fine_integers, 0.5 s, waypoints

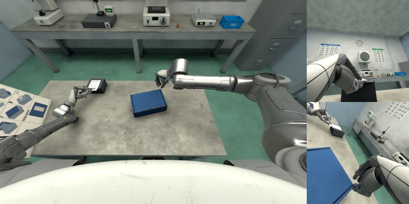R 620 -50 148, 0 0 -100, 77 64 0, 11, tips 16 37 134, 26 64 136, 7 64 135, -11 43 72. L 635 481 84, 65 -65 -39, -61 -15 -78, 0, tips 17 -41 134, 18 -54 135, 7 -47 73, -11 -43 65. Base. Head 0 56. Camera 126 2 677, 56 0 -83, 0 -100 0
61982,-4963,14775,13399,28372,-22,1068,1634,3704,13400,2592,6385,13576,652,6399,13509,-1070,4329,7194,63497,48092,8381,-15827,19625,-16690,0,1700,-4091,13369,1820,-5400,13511,715,-4713,7320,-1078,-4349,6540,0,0,0,6,9776

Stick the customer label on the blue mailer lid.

62022,-4953,14729,13399,28375,-9,1081,1604,3646,13448,2594,6378,13576,651,6418,13518,-1070,4330,7226,63321,48089,10360,-15876,19662,-16652,0,1799,-5388,12870,2083,-4139,12946,717,-4767,6832,-1082,-4554,6044,-2,-8,1,3,9775
